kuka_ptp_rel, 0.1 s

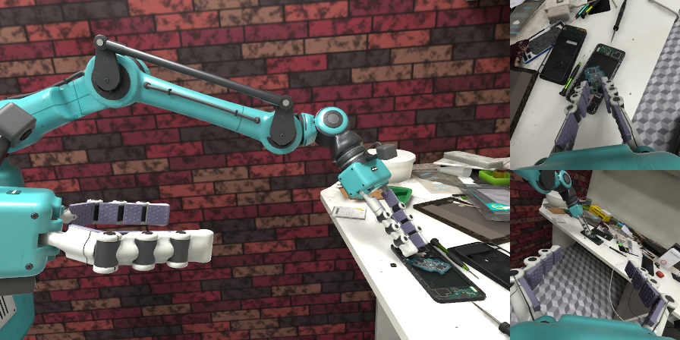R joints 22 19 160 68 52 95, 550 -188 198, 84 45 -29, 50 -85 14, 116. L joints -1 73 111 36 64 -59, 883 28 39, 42 -53 -73, -79 -62 0, 25. Torso joints 59. Camera 624 -467 332, -1 96 -28, 100 -1 -7

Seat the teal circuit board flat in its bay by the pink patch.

L: PTP_REL {A1 0.01, A2 0.30, A3 0.19, A4 0.00, A5 0.01, A6 -0.01}
